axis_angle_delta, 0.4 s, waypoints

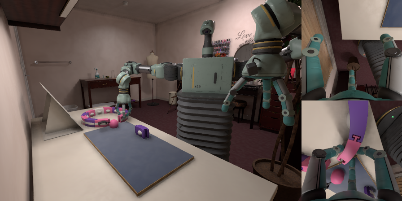R 209 -500 43, 0 -5 -100, 1 100 -5, 33, tips 0 -31 147, 18 12 144, -18 12 144. L 547 144 232, 0 0 -100, 0 -100 0, 142, tips 0 82 147, 71 -41 147, -71 -41 147. Base. Camera 1026 6 356, -91 -35 -22, -35 94 -2

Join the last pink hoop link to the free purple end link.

right position: 0.0 0.0 2.0; rotation: -0.07 -0.29 0.95 0.4; gripper: 5.9; thumb: 0.0 -0.9 0.0; index: 1.5 0.7 0.2; middle: -1.5 0.7 0.2
left position: 0.0 0.1 0.0; rotation: -0.71 -0.70 0.01 0.1
base: 0.1 0.0 0.0
